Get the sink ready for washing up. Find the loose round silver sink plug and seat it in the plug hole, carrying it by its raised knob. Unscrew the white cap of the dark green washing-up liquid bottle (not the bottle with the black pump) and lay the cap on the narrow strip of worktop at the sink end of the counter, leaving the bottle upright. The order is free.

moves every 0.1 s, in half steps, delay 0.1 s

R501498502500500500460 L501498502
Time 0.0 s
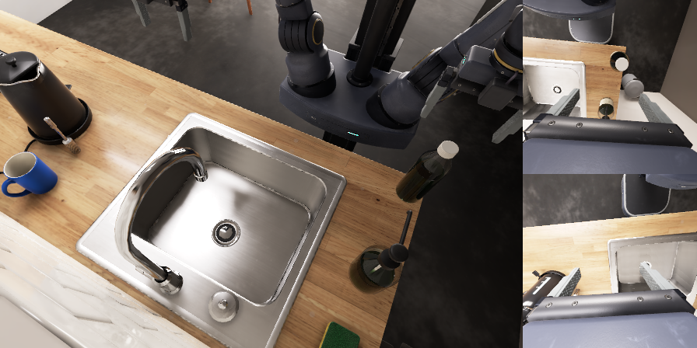C560 R444606411500600500588500453110e500558464 L587601335500600500588500453110e639557391

R506504491498500501460
R515514474495500504460 L501500502
R526526454491500504500
R535534437488500507460
R542542422484500509460
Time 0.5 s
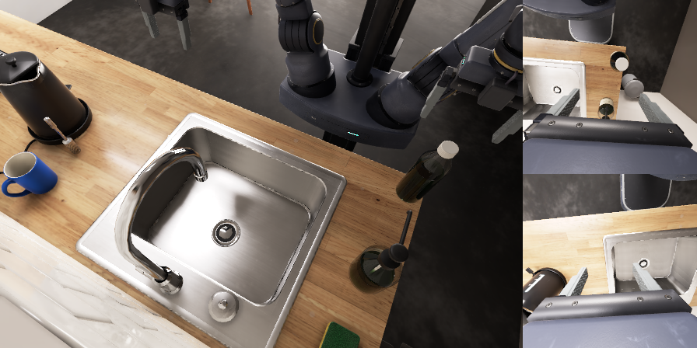C560 R447610404498600496588500453075e500558465 L587601335500600500588500453110e639557391

R545546412482500509472
R547548408482498509500
R548548407482498509500
R548546410483500510500
R548546410480500510500
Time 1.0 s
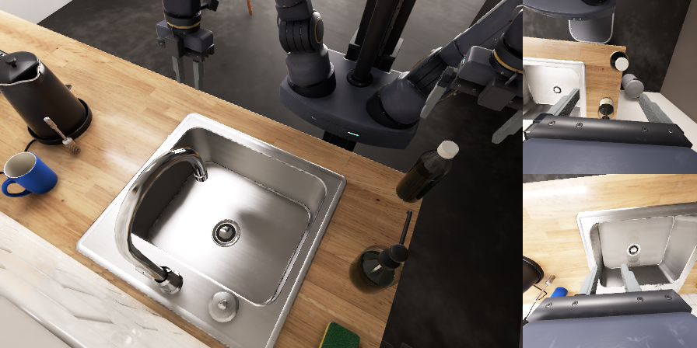C560 R459623381490598481589500454040e500558462 L587601335500600500588500453110e639557391

R547548408480500510500
R545548410482500509500
R547548408482498509500
R547546408480498510500
R545546410481500511500
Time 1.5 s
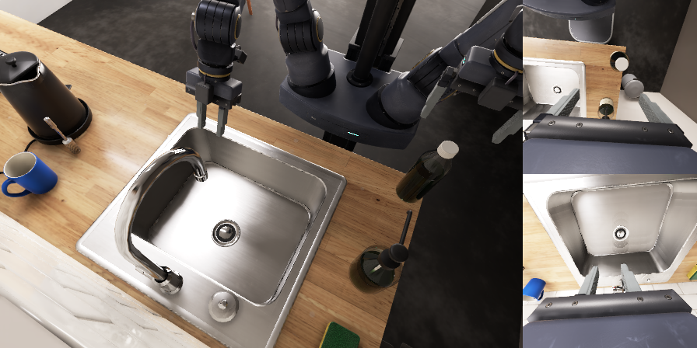C560 R471636357483592465589500454040e498558452 L587601335500600500588500453110e639557391

R545546410483500510500
R547548408482500509500
R545546410482500509500
R542546409483500510500
R541544408481498511500
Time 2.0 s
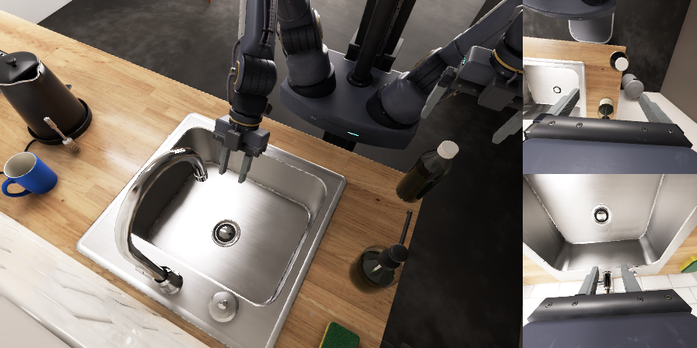C560 R484648333475584451589500454040e501561433 L587601335500600500588500453110e639557391

R537542406483498510500
R528540403484500509500
R516538397486500508500
R503530396486500508500
R487524395489500506500
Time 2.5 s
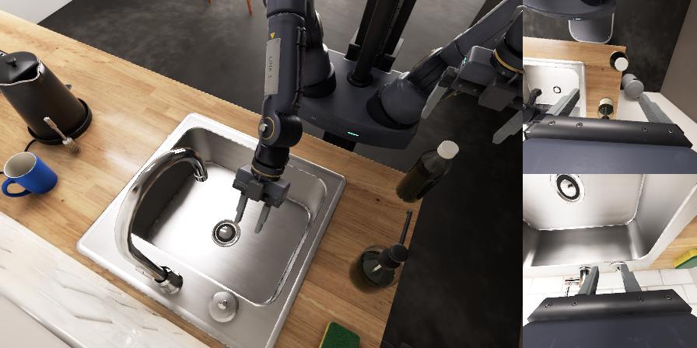C560 R492660307470575440589500455040e513569408 L587601335500600500588500453110e639557391

R473518393492500503500
R462512404
R460506422
R464500444 L501498504
R473498463
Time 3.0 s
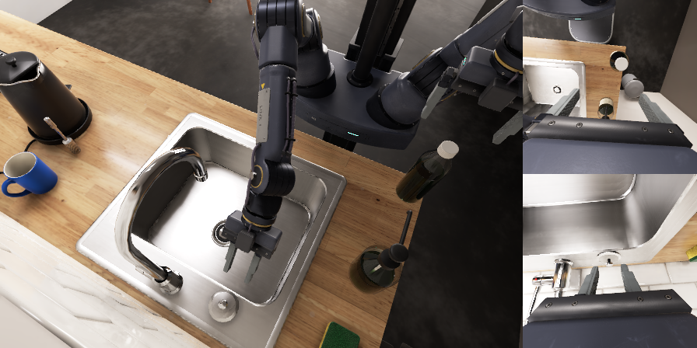C560 R486664282469571437589500455040e509587391 L587601335500600500588500453110e639557391

R485498479498500501500
R492498493
R497498500
hold
hold
R496504498
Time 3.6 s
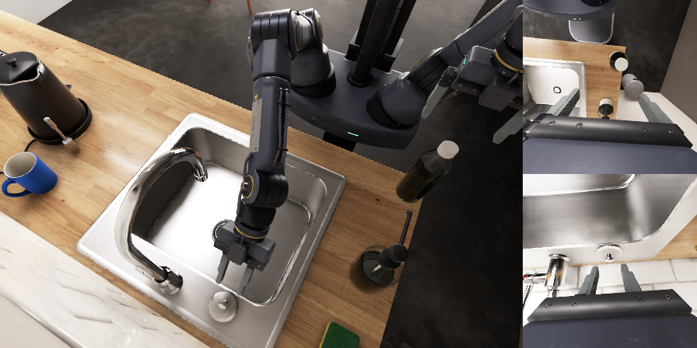C560 R483664278468571437589500455040e507593388 L587601335500600500588500453110e639557391

R492514489
R486524481
R484528475
R484528475498502501500
R486524478
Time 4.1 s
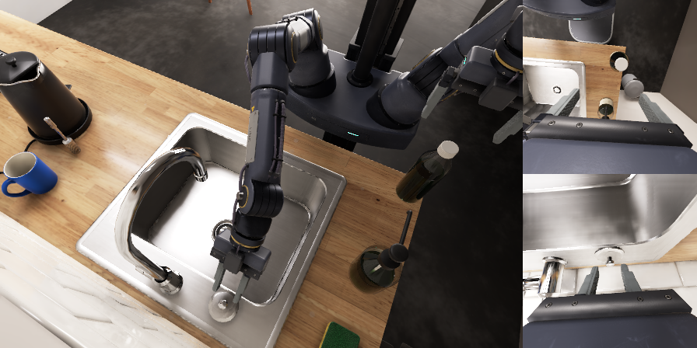C560 R480668274468571437589500455040e506600384 L587601335500600500588500453110e639557391

R490518483
R492514489
R494510495
R497502500
hold
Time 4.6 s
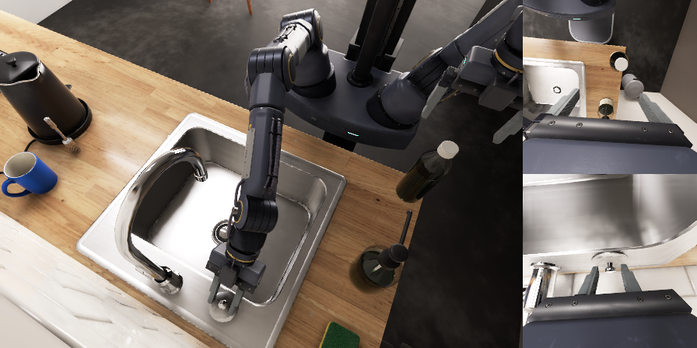C560 R478674269467571437589500454040e505608381 L587601335500600500588500453110e639557391

hold
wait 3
R501496504
hold
hold
hold
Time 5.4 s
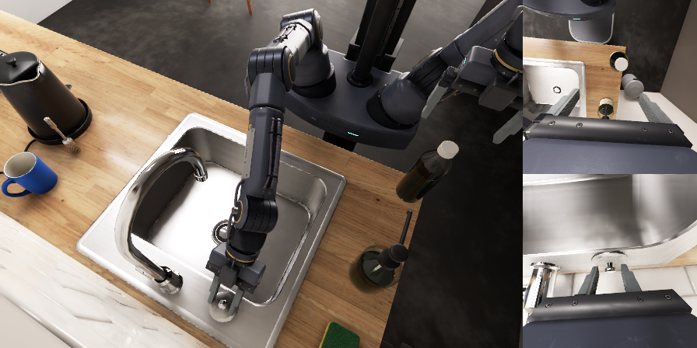C560 R478673269467570437589500454040e505608381 L587601335500600500588500453110e639557391

R500498503500500500460
hold
hold
hold
hold
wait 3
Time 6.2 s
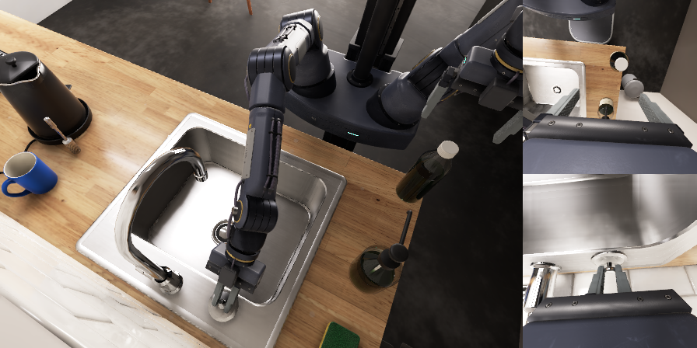C560 R478673269467571437589500454019e505608381 L587601335500600500588500453110e639557391

R501494504
R503478510
R504460522500498500500
R500458550500496500500
R492470578500494500500
R486486599500490500500
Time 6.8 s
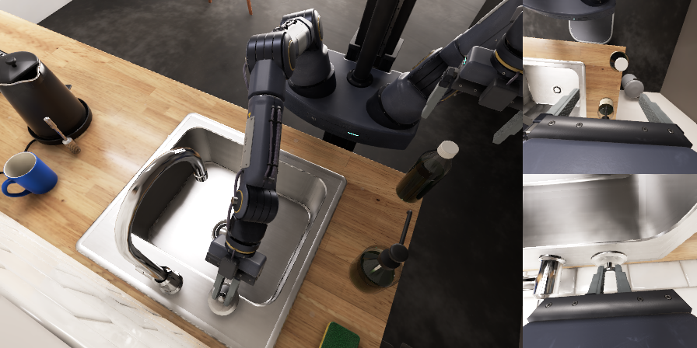C560 R478667276468570436590500456019e504594388 L587601335500600500588500453110e639557391

R486502609500488500500
R485522611500482500500
R487540607502476499500
R486558599502470499500
R492566590500466500500
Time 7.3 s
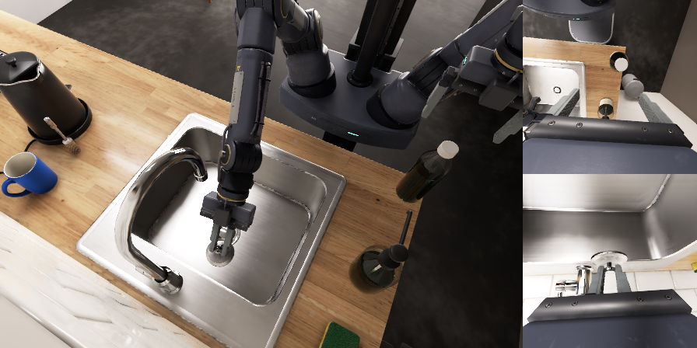C560 R474670300477570433595500468019e499581401 L587601335500600500588500453110e639557391

R493574585500464500500
R494580579500466500500e418534530
R494592569500470500500e436544510
R499596556499476498500e459550485
R499588536502486499500e480552470
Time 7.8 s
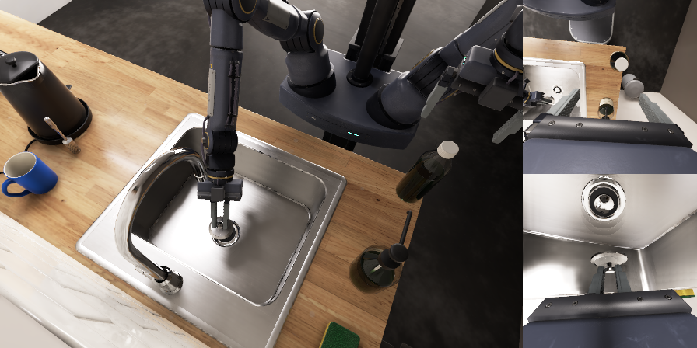C560 R471690321498570429600501497019e482586408 L587601335500600500588500453110e639557391

R500572520
R502554509500498500500
R502538506
R498518504
hold
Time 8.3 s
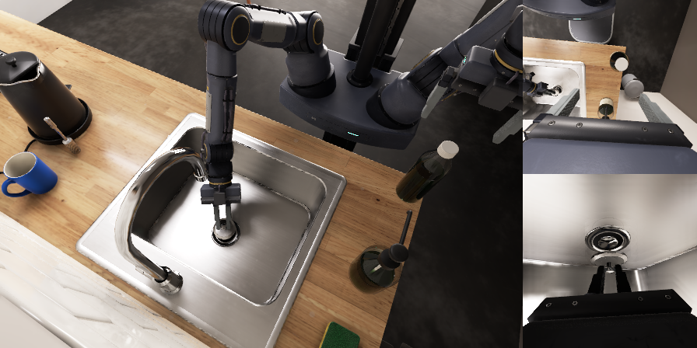C560 R471708326503570429600500504019e480597401 L587601335500600500588500453110e639557391

hold
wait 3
R503498500
hold
hold
hold
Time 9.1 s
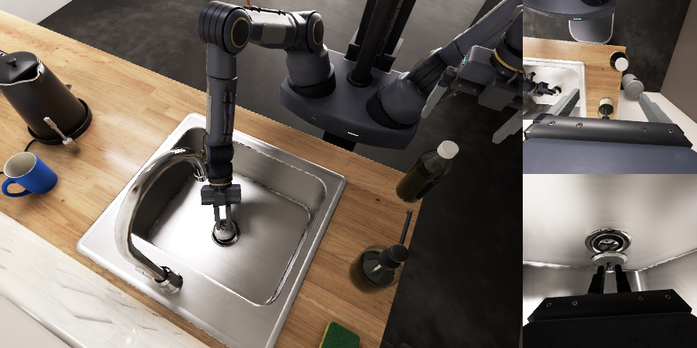C560 R471708326503570429600500504019e480597401 L587601335500600500588500453110e639557391

R501508502
R501518502
R502524503
R502524503
R502524503
R498518501
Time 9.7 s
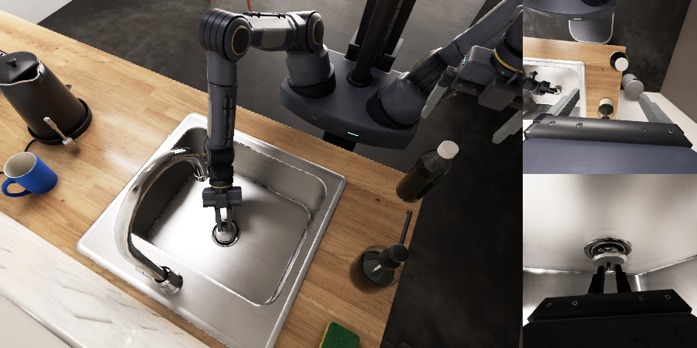C560 R472713326503570429600500504019e480600398 L587601335500600500588500453110e639557391

R501512502
R501506502
R501506502
hold
hold
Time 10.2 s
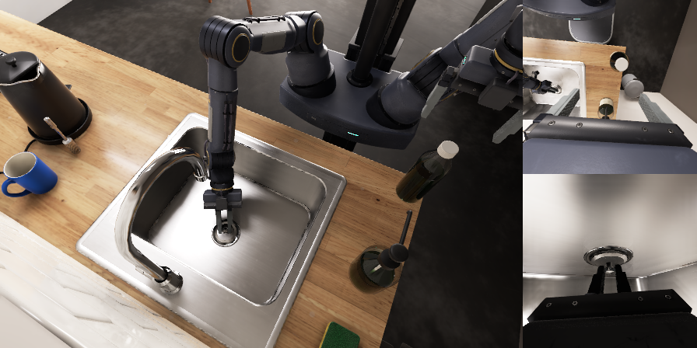C560 R472716326503570429600500504019e480603397 L587601335500600500588500453110e639557391

hold
R501498502500500500500
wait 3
R501498502500500500540 L501498502500500500460
R501498502500500500540 L501498502500500500460
R501498502500500500540 L501500502500500500460
R501498502500500500540
R501498502500500500540 L501498504500500500461
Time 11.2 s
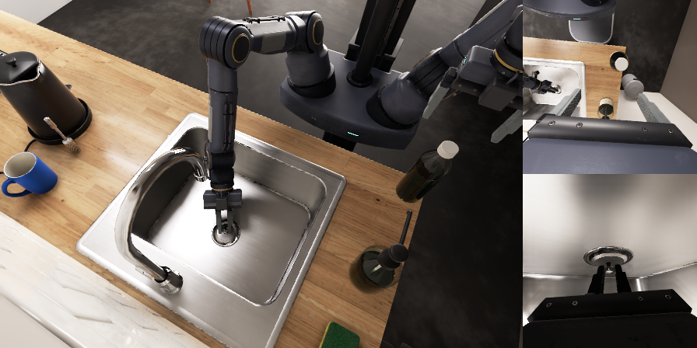C560 R472716326503570429600500504019e480603397 L587601335500600500588500453097e639557391

R501498502500500500540
R501500502500500500540
R500500500500500500535 L501500502
hold
hold
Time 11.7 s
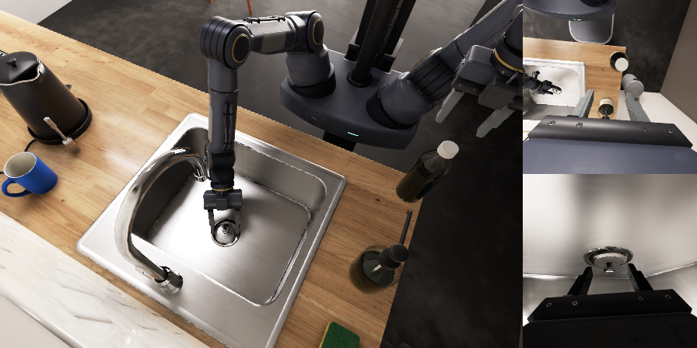C560 R472717326503570429600500504072e480603397 L587600335500600500588500453058e639557391

hold
hold
R501490504 L501498502500508500500
R502472509 L501498502498530501500
R504450512498498501500 L500498503498556501500
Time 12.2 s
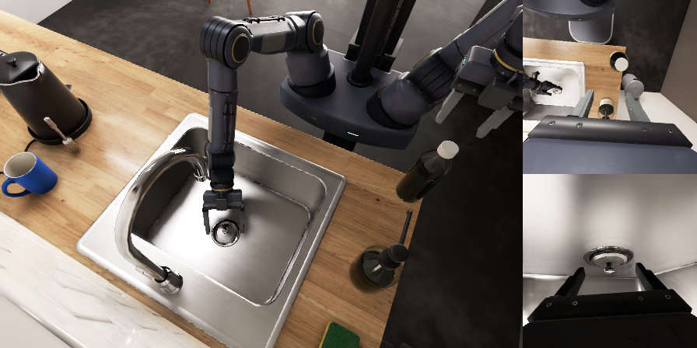C560 R472716326503570429600500504094e480603397 L587601335500600500587500451058e639557391

R511426514497496500500 L501498504500582500500
R521408515495492496500 L501498502500600500500
R531398512492486496500e498434561 L501500502500608500500
R542396509489482496500 L501500502500608500500
R546394506488480494500 L501500502500606500500
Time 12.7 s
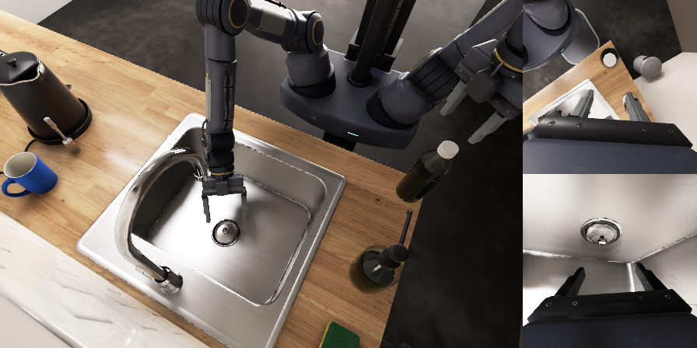C560 R475697329508568427600499510094e479588409 L587600335500600500532500405058e639557391

R549394506488480494500 L501498502498608501500
R555398507488480494500 L500498503498608501500
R564402510488480494500 L502498503500608500500
R572408514488480494500 L501500502500608500500
R581420520488478494500 L501500502498602501500
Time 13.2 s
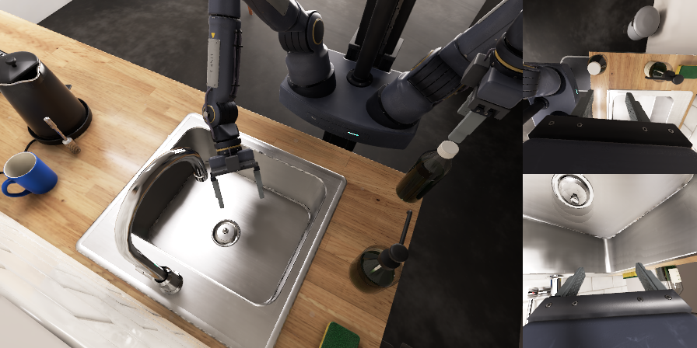C560 R489670331525559423596496527094e483574424 L587600335500600500440500420058e640557391

R594432523486478495500 L500500503498590501500
R601444525486480495500 L504502505500570500500
R606458526488482494500 L509508506500544500500
R610468531490482493500 L513516508500524500500
R611480533491482494500 L516522511500516500500
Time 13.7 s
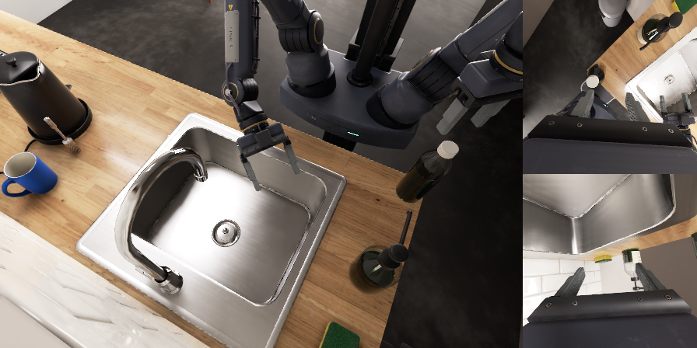C560 R513654337541549423590495544094e489566434 L587602335500600500403500477058e640557391

R608486532489484496500 L516524511500514500500
R614490533489484496500 L518526511500514500500
R611492533492484496500 L518524511500514500500
R612492534492484496500 L518524511500516500500
R612490534489484496500 L517524510498516501500
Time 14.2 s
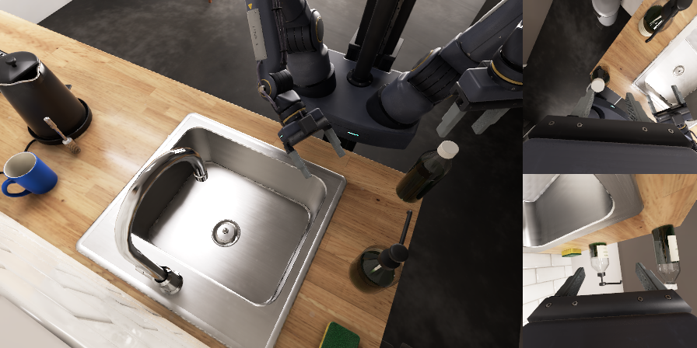C560 R541650345554540426582496557094e493564433 L592608337500600500400500491058e643558395

R610490535489484496500 L517524510498516501500
R611492533492484496500e544496465 L516524511500516500500
R612492527491484494500 L517526513499516498500
R605496517491484494500 L516524511499514498500
R591500502490486497500 L514520509500512500500
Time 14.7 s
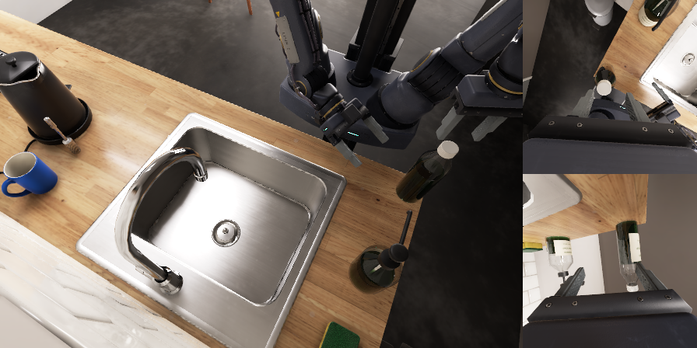C560 R573648354566531432572498569094e506564422 L596616340500600500400500507058e647558400

R572504489492488496500 L510514507500510500500
R547508483495490496500 L508510507500508500500
R527506485496494498500 L505506506
R510502493 L502502506500502500500
hold
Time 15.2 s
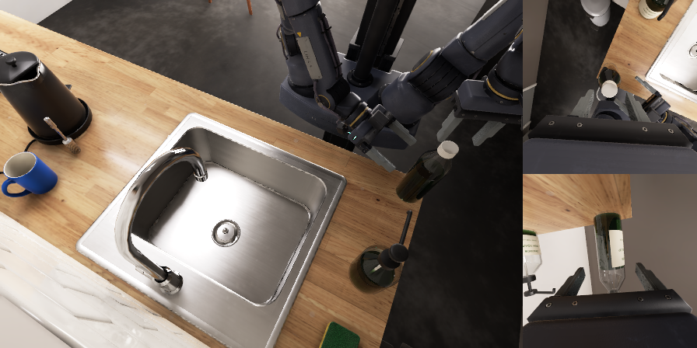C560 R587649351573526436566500575094e511567412 L598619341500600500401500514058e648558402

hold
R500498503
hold
hold
L498498504
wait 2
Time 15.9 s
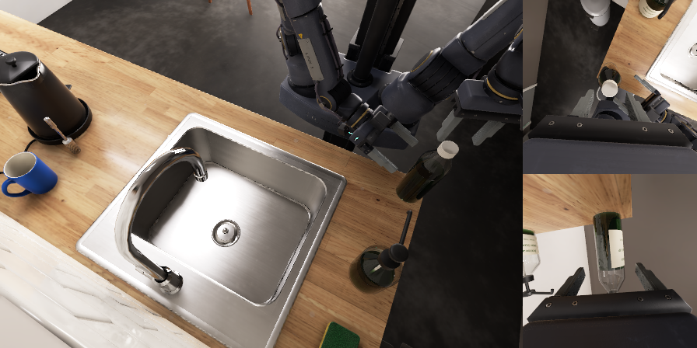C560 R587649351573526436566500575094e511567412 L598619341500600500401500514058e648558402

L501498504
hold
hold
R511502492 L500506503
R526508481 L501516502
R541514468 L502526503
